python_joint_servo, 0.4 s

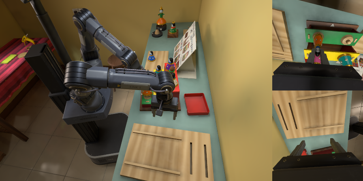R joints 39 24 29 82 -32 75 -73, 469 -409 1022, 0 1 -100, -93 36 0, 86. L joints -71 50 -30 92 -4 41 39, 421 -144 978, 34 -6 -94, 19 98 0, 17. Torso joints 515. Base. Camera 361 -833 1670, -1 69 -72, 99 -11 -12
right.servo_j([0.679, 0.416, 0.514, 1.431, -0.558, 1.305, -1.271])
right.gripper.move(0.086)
left.servo_j([-1.247, 0.876, -0.527, 1.609, -0.070, 0.719, 0.688])
left.gripper.move(0.017)
torso.move(0.515)
base.move(0.000, 0.000, 0.000)

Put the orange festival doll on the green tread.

left.servo_j([-1.243, 0.884, -0.523, 1.618, -0.069, 0.699, 0.688])
left.gripper.move(0.016)
